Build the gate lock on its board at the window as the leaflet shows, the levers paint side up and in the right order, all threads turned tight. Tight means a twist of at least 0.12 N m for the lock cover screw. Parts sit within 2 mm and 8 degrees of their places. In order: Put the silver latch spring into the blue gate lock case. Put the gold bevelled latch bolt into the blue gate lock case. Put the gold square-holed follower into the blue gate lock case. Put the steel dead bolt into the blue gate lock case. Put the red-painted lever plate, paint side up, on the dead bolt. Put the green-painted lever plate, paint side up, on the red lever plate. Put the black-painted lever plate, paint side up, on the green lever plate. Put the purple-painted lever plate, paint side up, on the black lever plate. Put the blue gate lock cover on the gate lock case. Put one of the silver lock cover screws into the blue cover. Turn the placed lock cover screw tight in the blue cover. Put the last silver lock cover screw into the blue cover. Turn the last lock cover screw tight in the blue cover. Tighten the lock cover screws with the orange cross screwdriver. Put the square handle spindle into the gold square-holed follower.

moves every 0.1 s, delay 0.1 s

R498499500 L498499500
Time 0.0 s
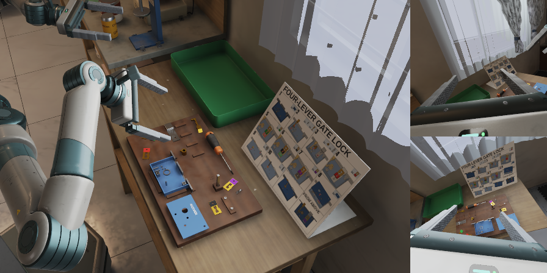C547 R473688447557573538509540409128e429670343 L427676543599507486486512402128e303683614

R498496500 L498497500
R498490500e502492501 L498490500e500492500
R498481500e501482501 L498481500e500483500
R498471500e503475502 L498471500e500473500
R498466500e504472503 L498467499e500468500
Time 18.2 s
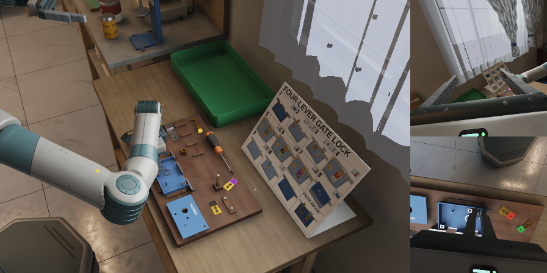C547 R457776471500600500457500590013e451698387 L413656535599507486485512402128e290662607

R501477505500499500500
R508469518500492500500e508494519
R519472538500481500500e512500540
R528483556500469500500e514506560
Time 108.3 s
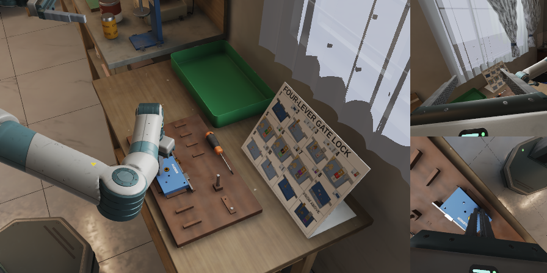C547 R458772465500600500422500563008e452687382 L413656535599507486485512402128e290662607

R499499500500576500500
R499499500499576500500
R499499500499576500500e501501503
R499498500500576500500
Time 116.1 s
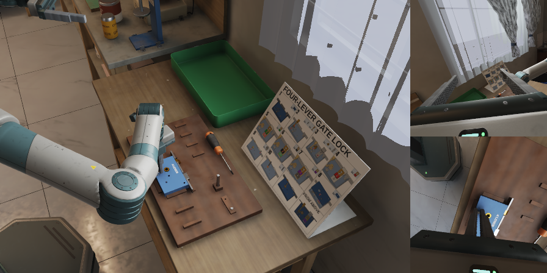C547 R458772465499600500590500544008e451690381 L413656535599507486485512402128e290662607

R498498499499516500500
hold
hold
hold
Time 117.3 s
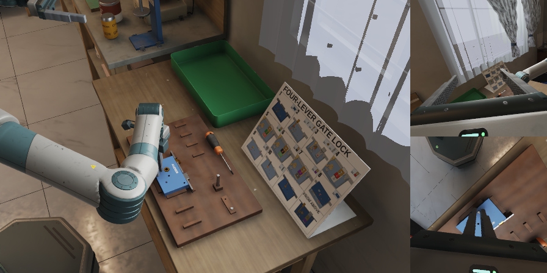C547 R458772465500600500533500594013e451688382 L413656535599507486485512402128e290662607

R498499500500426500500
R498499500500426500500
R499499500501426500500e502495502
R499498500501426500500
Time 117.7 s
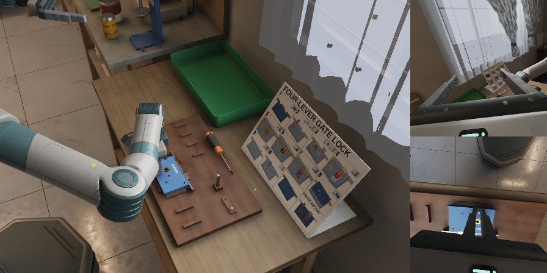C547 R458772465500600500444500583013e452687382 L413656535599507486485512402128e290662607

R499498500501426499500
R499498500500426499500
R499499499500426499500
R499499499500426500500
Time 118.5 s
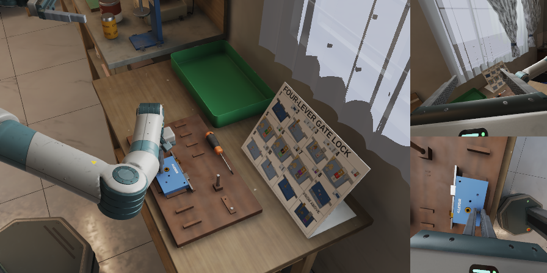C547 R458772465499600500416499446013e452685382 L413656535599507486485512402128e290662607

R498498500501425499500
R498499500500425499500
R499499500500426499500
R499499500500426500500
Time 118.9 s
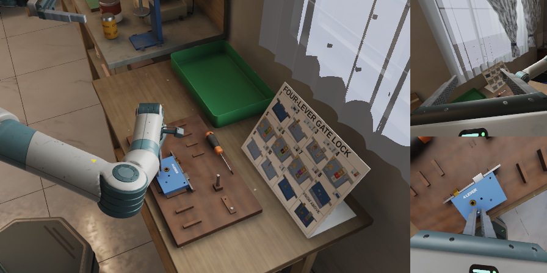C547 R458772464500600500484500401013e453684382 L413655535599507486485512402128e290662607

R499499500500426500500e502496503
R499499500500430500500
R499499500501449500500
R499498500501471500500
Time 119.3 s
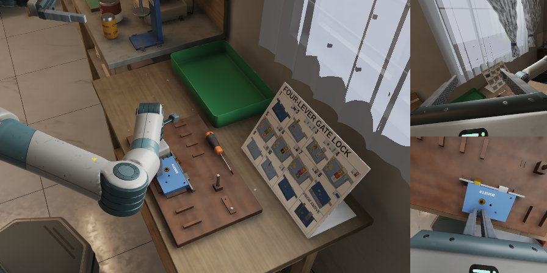C547 R458772465500600500568500427013e453683383 L413655535599507486486512402128e290662607

hold
hold
hold
R498499500
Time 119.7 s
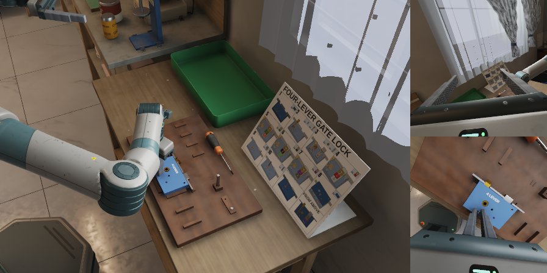C547 R458772465500600500579501439013e453683383 L413656535599507486485512402128e290662607

hold
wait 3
R498499500499524500487
R498499500499548500500
R498499500499568500500
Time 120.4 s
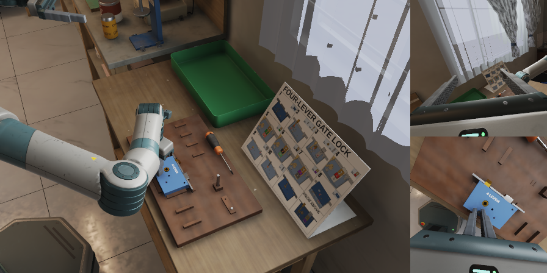C547 R458772464500600500572500431008e453683383 L413656535599507486485512402128e290662607

R498499500500575500500
R498499500500577500500e500502501
R498499499500577500500
R498499499500577500500
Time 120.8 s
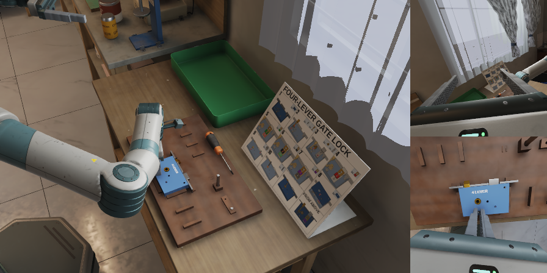C547 R458772465500600500498500400008e453684382 L413655535599507486485512402128e290662607

R498499499499577501500
R498499499499577501500
R498499499499577501500
R498499499499577500500e501502503
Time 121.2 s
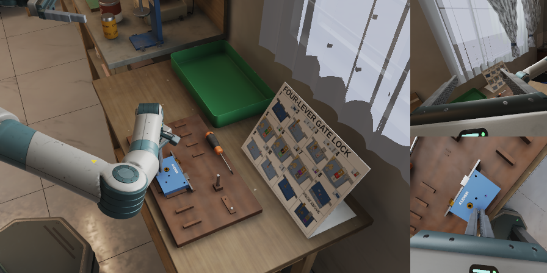C547 R458772465500600500430500428008e452685382 L413656535599507486486512402128e290662607

R498499499499577500500
R498499499499577501500
R498499499500577501500
R497499499500577501500
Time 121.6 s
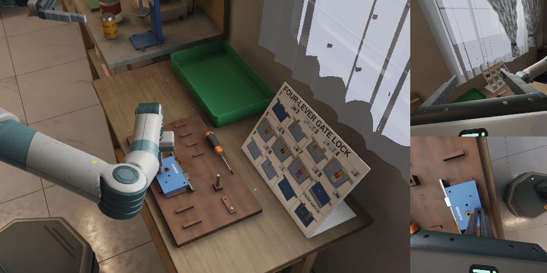C547 R459772465500600500401500517008e452686382 L413656535599507486485512402128e290662607

R498499499500577501500
R498499499499577501500
R498499499499577501500e500504502
R498499499499578500500
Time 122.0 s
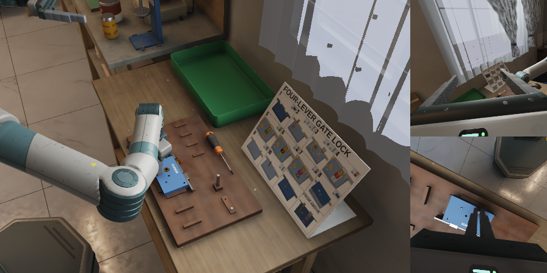C547 R458772465500600500439500580008e452687382 L413656535599507486485512402128e290662607

R498499500500578500500
R498499499500577500500
R498499499500577501500e500503502
R498499499500577501500
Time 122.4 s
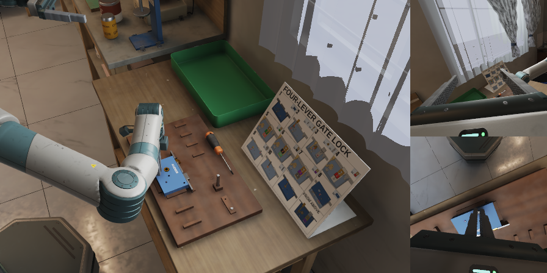C547 R458772465500600500532500595008e451688381 L413656535599507486485512402128e290662607

R498499499499575501500
R498499499499565500500
R498499499499552500500
R498499498500533500500
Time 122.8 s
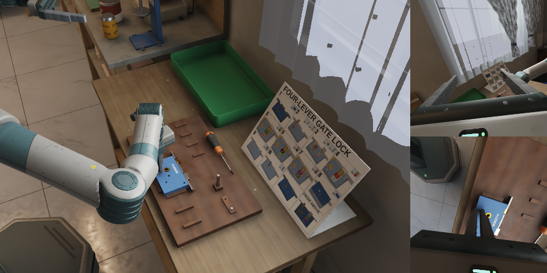C547 R458772465500600500586500550008e451689381 L413656535599507486485512402128e290662607

hold
hold
hold
hold
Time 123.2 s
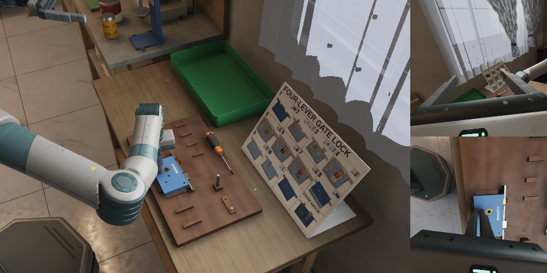C547 R458772465500600501597500523008e451689381 L413656535599507486485512402128e290662607

R498499499499500500510
R498499499499499500505
R500497499
R505488498500496500500
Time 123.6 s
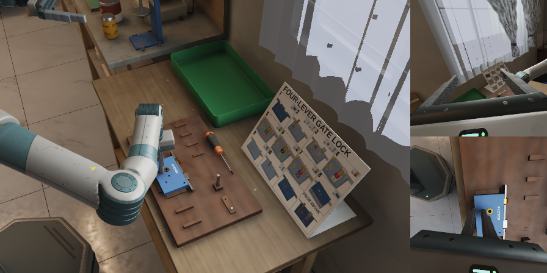C547 R458772464500600500597500523013e451690381 L413655535599507486485512402128e290662607

R511479494500491500500
R523478488500475500500
R533484482500459500500
R539492479500447500500
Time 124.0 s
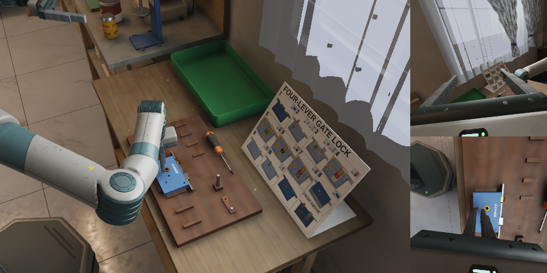C547 R463767462500600500593500538013e451686379 L413656535599507486485512402128e290662607

R539496480500441500500
R537498482500439499500e500490496
R534498483501437499500e500492497
R532498483501437499500e500494498
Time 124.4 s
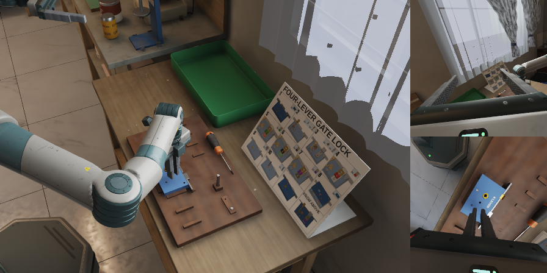C547 R474766457499600500558501581013e450684377 L413656535599507486485512402128e290662607

R530498484500437499500e500497499
R530499484500437499500
R530499485500437499500
R530499485500437499500
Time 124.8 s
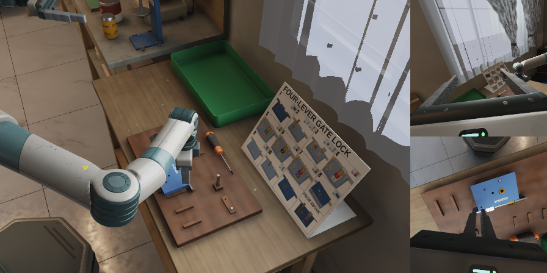C547 R486766451499600500483500599013e450682376 L413655535599507486485512402128e289662607

R530498485500437499500
R530498484500437498500
R531498484500437499500
R532499483500437499500
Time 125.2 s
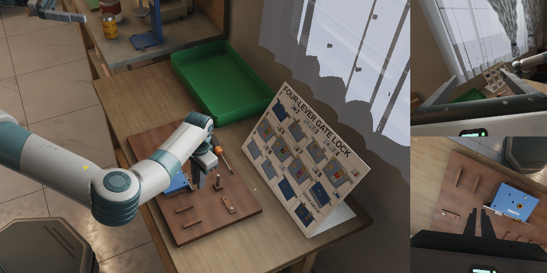C547 R496766446499600500423500564013e450682376 L413656535599507486485512402128e289662607

R534499483500438499500
R536499482500439499500e504499510
R537498481500442498500e505499511
R535498481500450498500
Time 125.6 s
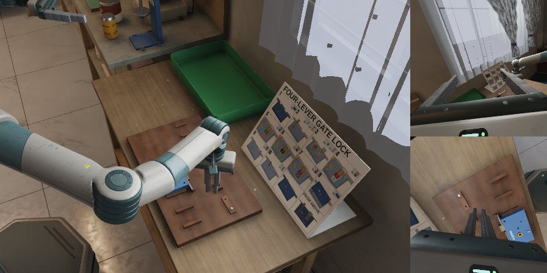C547 R507766440499600500400499501013e451682379 L413656535599507486486512402128e289662607

R531498483500460499500
R521499489500475499500
R511499494500487499500
hold
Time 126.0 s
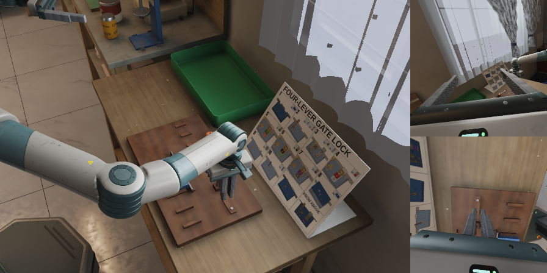C547 R516766435499600500408499461013e453682381 L413655535599507486486512402128e289662607

hold
hold
hold
hold
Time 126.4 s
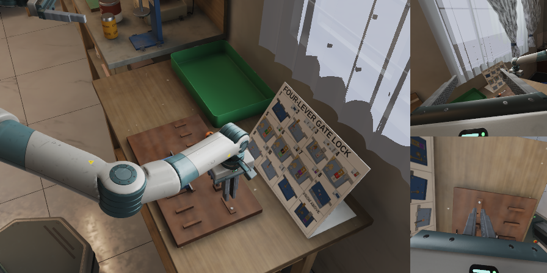C547 R518766435500600500410500457013e453682382 L413655535599507486486512402128e289662607

hold
R499498500
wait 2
R502502495500500500512
R504507490
R505514486
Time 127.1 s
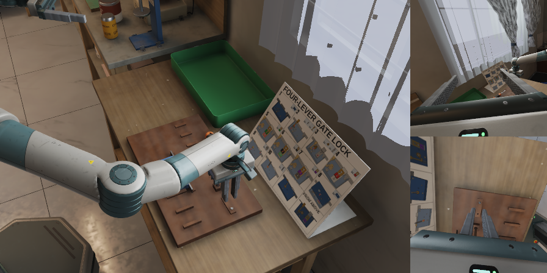C547 R518767434500600500410500457025e453683382 L413656535599507486485512402128e289662607

R504518486
R503518490
R501515494
R500510498
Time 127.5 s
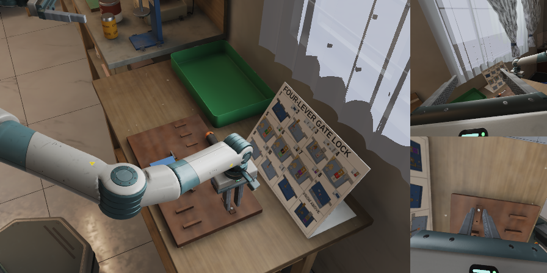C547 R520773430500600500410500457025e452684382 L413656535599507486485512402128e289662607

R499506500
hold
hold
hold
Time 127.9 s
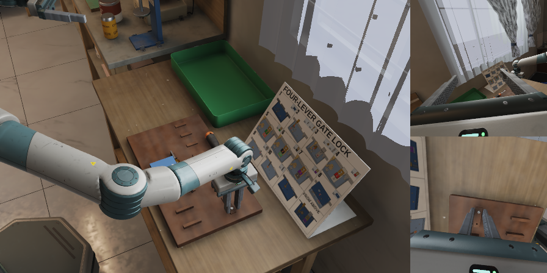C547 R520775430500600500410500457025e452685383 L413656535599507486485512402128e289662607

hold
R498498500500500500475
hold
hold
hold
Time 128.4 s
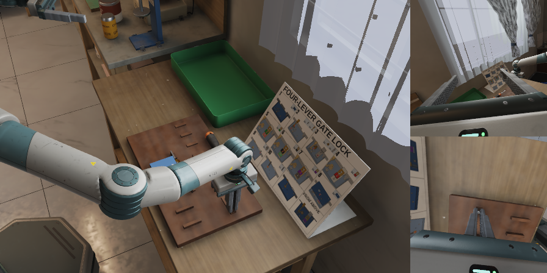C547 R520775430500600500410500457008e452685382 L413656535599507486485512402128e289662607

R499496499
R499492499
R495486502500498500500
R488481506500494500500
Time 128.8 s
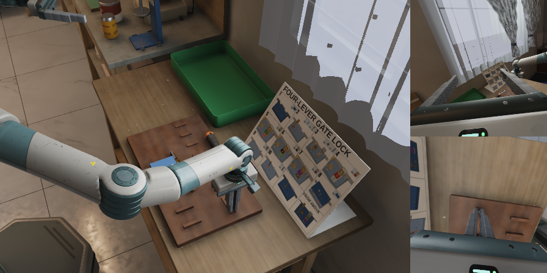C547 R520774430500600500410500457008e452685382 L413656535599507486485512402128e289662607

R479479512500483499500
R471481517500468500500
R466485520500453500500
R465489521500444500500
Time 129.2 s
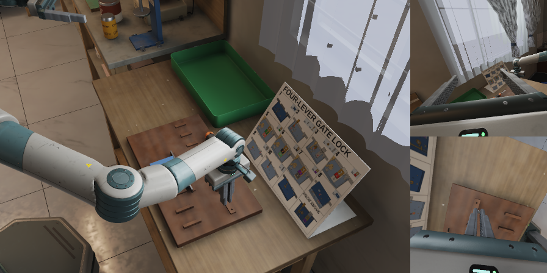C547 R512768435500600500426500433008e451682378 L413655535599507486485512402128e289662607

R467492520500441500500
R468494519500440500500
R469495518500439501500
R470496517500439501500e500497500
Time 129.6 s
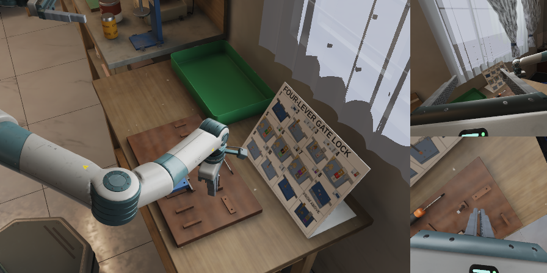C547 R502766441501600500483500401008e450681376 L413656535599507486485512402128e289662607

R470496517500439501500e500497500
R469497518500439500500e501498502
R467498519500439500500e501500502
R465499520500440500500
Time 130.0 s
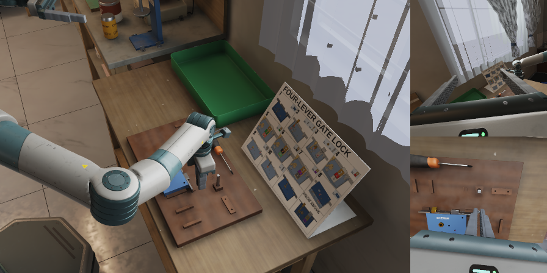C547 R493765447500600500550499413008e450680375 L413656535599507486485512402128e289662607

R465502520500448500500
R467507519500460501500
R474510515500475501500
R484509509
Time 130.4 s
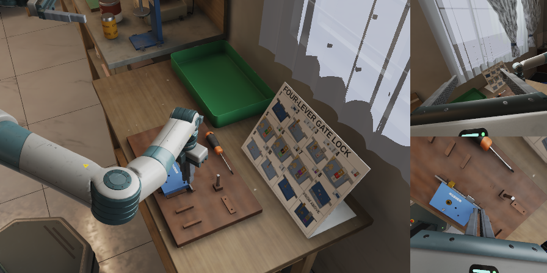C547 R484767452500600499584500446008e450681376 L413656535599507486485512402128e289662607

R493505504500495500500
hold
hold
hold
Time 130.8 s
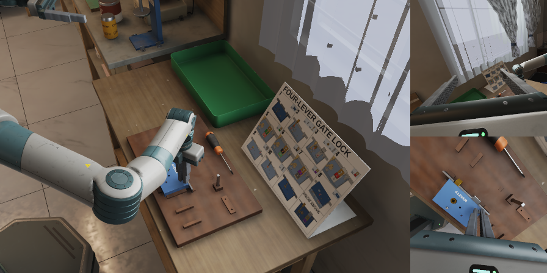C547 R481769454500600499588500452008e451682377 L413656535599507486485512402128e290662607

R499500500
R499501499
R499502499501500500500
R499502499
R499502500
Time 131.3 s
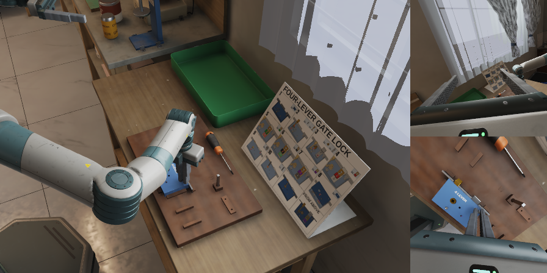C547 R481770454500600500588500452008e451682377 L413656535599507486485512402128e290662607

R499503500
R498503500
R498503500
hold
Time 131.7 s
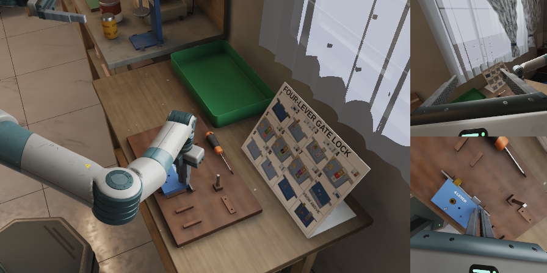C547 R481771454500600500588500452008e451683377 L413656535599507486485512402128e289662607

hold
hold
R499499500500524500500
R499500500500547500500
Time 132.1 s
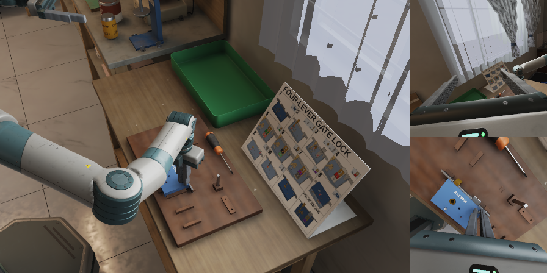C547 R481771454500600500586500449008e451683377 L413656535599507486486512402128e290662607

R499500500500567500500
R499500500499573500500
R499500500499576500500
R499500500500576500500e501501503
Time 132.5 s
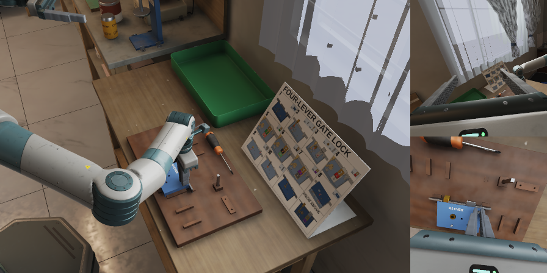C547 R481771454500600500536500407008e450683377 L413655535599507486485512402128e290662607

R499500500500576500500
R499500500500576500500
R499500500500576500500
R499500500500576500500
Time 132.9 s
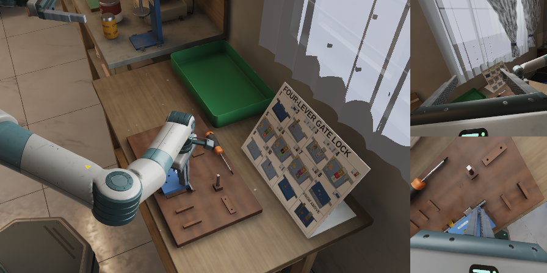C547 R481771454500600500445500417008e450684377 L413656535599507486485512402128e290662607

R499500500500576500500
R499500500500576501500
R499500500500576501500e501501502
R499500500500576501500
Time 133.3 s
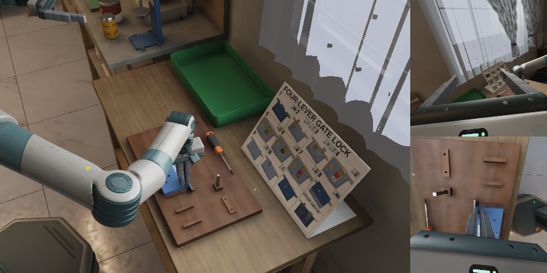C547 R481771454500600500403500476008e450685377 L413656535599507486485512402128e290662607

R499500500500576500500
R499500500500576500500
R499500500500576500500
R499500500500576500500
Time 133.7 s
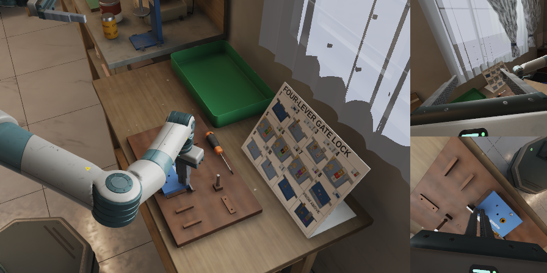C547 R481771454500600500418500557008e450685377 L413655535599507486485512402128e290662607

R499500500500576500500
R499500500500576500500
R499500500500576501500e501502503
R499500500500577501500
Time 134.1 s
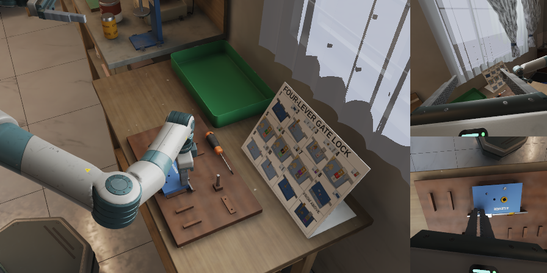C547 R481772454500600500499500600008e450686377 L413655535599507486485512402128e290662607

R499500500500577500500
R499500500500576500500
R499500500500576500500
R499500500500576500500
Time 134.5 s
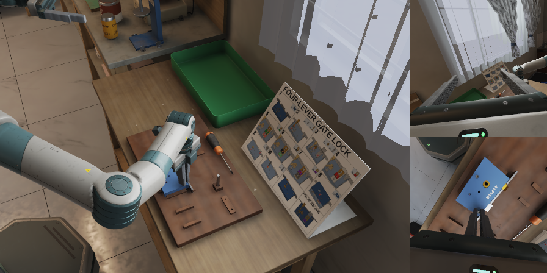C547 R481772454500600500567500574008e450686377 L413656535599507486485512402128e290662607

R499500500500576500500
R499500500500559500500e501501503
R499500500500536500500
hold
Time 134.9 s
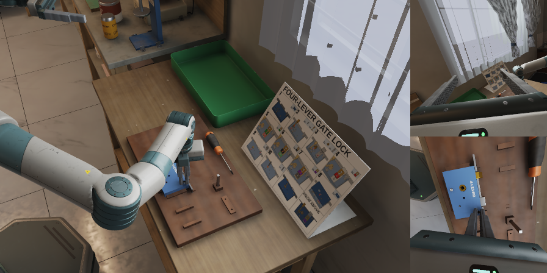C547 R481772454500600500600500506008e449687377 L413655535599507486485512402128e290662607

hold
hold
hold
R499500499500477499510
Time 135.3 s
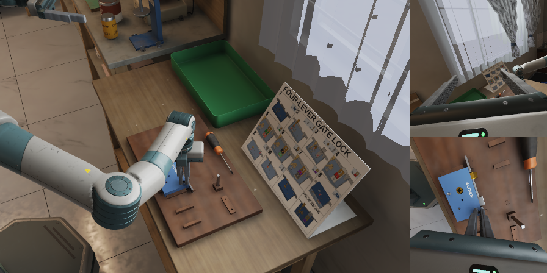C547 R481772454500600500600500498008e450687377 L413656535599507486485512402128e290662607

R499500500500453499505
R499500499500433499500
R499499500500426500500
R499498500500425500500
